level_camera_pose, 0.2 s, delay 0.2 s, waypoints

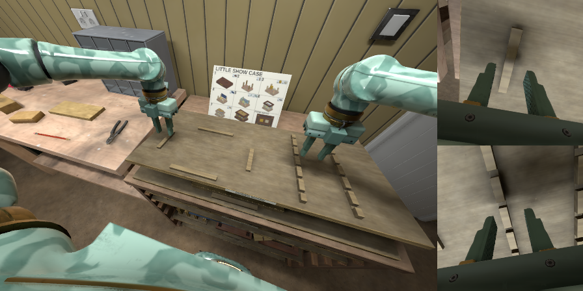R 277 345 258, -3 99 -10, 96 0 -29, 38. L -197 374 385, -4 99 -16, 95 -1 -30, 38. Base. Head 17 50. Camera 523, 0 77 64, 100 0 0
R569586314497599490596500471038 L451593346496599484595499470038 B500500500 E500500

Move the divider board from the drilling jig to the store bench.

R600596323497599488596499471038 L451593346497599486595499470038 E503499
